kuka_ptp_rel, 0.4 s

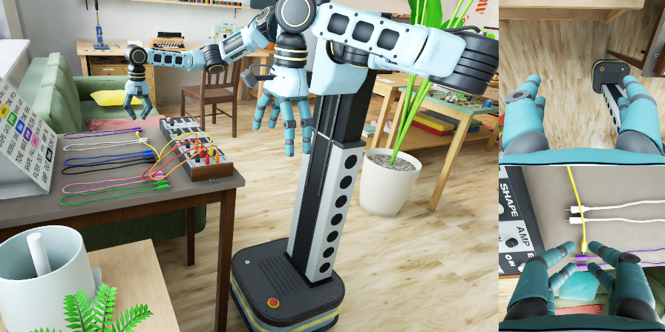R joints 37 43 -27 75 50 -95 11, 530 -389 92, 3 0 -100, 100 -5 3, 17, tips 19 -16 131, 19 17 131, -19 16 131, -19 -17 131. L joints 90 88 -77 123 -83 101 -55, 368 362 291, 0 0 -100, 0 -100 0, 112, tips 19 66 131, 19 -66 131, -19 -66 131, -19 66 131. Torso joints 758. Base. Camera 699 867 525, -42 -79 -46, -90 43 8

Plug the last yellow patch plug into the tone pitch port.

R: PTP_REL {A1 1.45, A2 -1.28, A3 -0.15, A4 -4.60, A5 -0.21, A6 0.98, A7 -1.79}
R: GRIP(17.3)
